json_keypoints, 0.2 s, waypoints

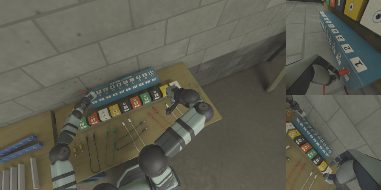R 386 -382 1235, 0 0 -100, 100 0 0, 15, tips 13 20 104, 12 59 106, 5 36 62, -8 34 55. L 758 44 949, 66 22 -72, -34 94 -3, 0, tips 9 -33 104, 14 -44 106, 6 -36 57, -8 -34 51. Base. Camera 119 -172 1915, 45 -12 -89, -38 -92 -6
{"right": {"points": [386.2, -382.2, 1354.6, 368.7, -382.0, 1234.5, 404.1, -382.0, 1234.6], "thumb": [12.6, 19.7, 104.2], "index": [12.4, 59.0, 105.7], "middle": [5.2, 36.5, 62.1], "ring": [-8.4, 33.9, 55.4]}, "left": {"points": [679.0, 17.6, 1035.3, 755.0, 52.9, 948.8, 761.9, 34.2, 949.5], "thumb": [9.1, -32.7, 104.4], "index": [13.7, -44.3, 105.6], "middle": [5.6, -36.3, 57.1], "ring": [-8.1, -33.7, 51.1]}, "base": [0.0, 0.0, 0.000]}

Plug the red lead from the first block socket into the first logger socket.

{"right": {"points": [390.0, -382.3, 1353.7, 372.2, -382.1, 1233.7, 407.5, -382.1, 1233.7], "thumb": [12.0, 20.0, 105.0], "index": [12.2, 59.2, 105.7], "middle": [5.1, 36.5, 62.3], "ring": [-8.4, 33.9, 55.5]}, "left": {"points": [679.0, 16.5, 1018.4, 751.3, 52.6, 929.1, 758.0, 33.8, 929.3], "thumb": [14.8, -55.8, 94.2], "index": [17.6, -21.4, 94.0], "middle": [5.7, -36.3, 54.1], "ring": [-8.2, -33.7, 49.1]}, "base": [-0.1, -0.1, 0.000]}
